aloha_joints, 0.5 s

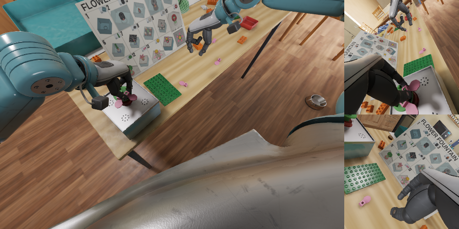R joints 110 70 -105 108 93 -48 -1, 516 -292 147, -2 0 -100, 79 62 -2, 11, tips 15 28 124, 15 65 125, 6 43 74. L joints 70 24 -60 124 50 -86 37, 430 -1 155, 1 -4 -100, -68 73 -3, 3, tips 15 -34 124, 16 -58 126, 6 -45 63. Torso joints 256. Base. Camera 147 -26 490, 42 -19 -89, -41 -91 0
[1.220, 0.425, -1.054, 2.167, 0.881, -1.506, 0.647, 0.03, 0.015, -0.034, 0.124, 0.016, -0.058, 0.126, 0.006, -0.045, 0.063, 1.922, 1.219, -1.826, 1.884, 1.626, -0.845, -0.017, 0.11, 0.015, 0.028, 0.124, 0.015, 0.065, 0.125, 0.006, 0.043, 0.074, 0.256, 0.000, 0.000, 0.000]

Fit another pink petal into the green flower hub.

[1.233, 0.415, -1.049, 2.171, 0.891, -1.523, 0.658, 0.12, 0.015, -0.026, 0.124, 0.015, -0.067, 0.126, 0.006, -0.043, 0.066, 1.766, 1.276, -1.790, 1.578, 1.794, -0.760, -0.360, 0.11, 0.015, 0.028, 0.124, 0.015, 0.065, 0.125, 0.006, 0.043, 0.074, 0.256, 0.000, 0.000, 0.000]
